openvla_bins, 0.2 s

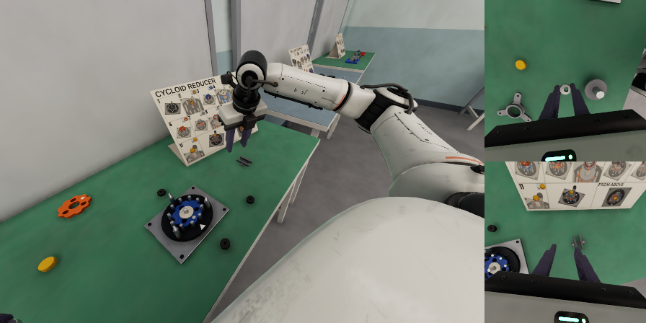R -21 -57 562, -16 53 83, 85 -35 39, 47. L -385 271 259, 0 74 67, 93 24 -27, 26. Base. Camera 465, 0 -74 -67

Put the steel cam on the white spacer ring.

128 128 128 128 128 128 93 153 102 142 127 96 97 31 128 128 128
